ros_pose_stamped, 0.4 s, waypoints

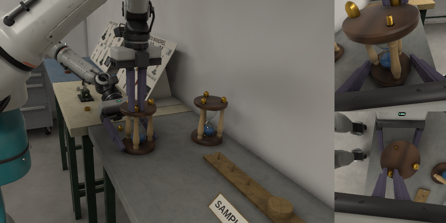R 424 -51 153, 0 0 -100, 100 -5 0, 17. L 448 -21 19, 7 -86 -50, -100 -8 0, 109. Base. Camera 65 -721 453, 53 76 -38, 83 -56 4
right_pose: {position: {x: 0.4237, y: -0.0514, z: 0.1531}, orientation: {x: -0.725, y: -0.689, z: 0.002, w: 0.000}}
right_gripper: {position: 0.0168}
left_pose: {position: {x: 0.4481, y: -0.0209, z: 0.0188}, orientation: {x: 0.637, y: -0.588, z: 0.366, w: 0.338}}
left_gripper: {position: 0.1089}
base: {forward: 0.0000, left: 0.0000, turn_left: 0.000}

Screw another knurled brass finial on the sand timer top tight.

right_pose: {position: {x: 0.4239, y: -0.0522, z: 0.1538}, orientation: {x: -0.726, y: -0.688, z: 0.001, w: 0.000}}
right_gripper: {position: 0.0360}
left_pose: {position: {x: 0.4480, y: -0.0209, z: 0.0188}, orientation: {x: 0.638, y: -0.587, z: 0.368, w: 0.336}}
left_gripper: {position: 0.1279}
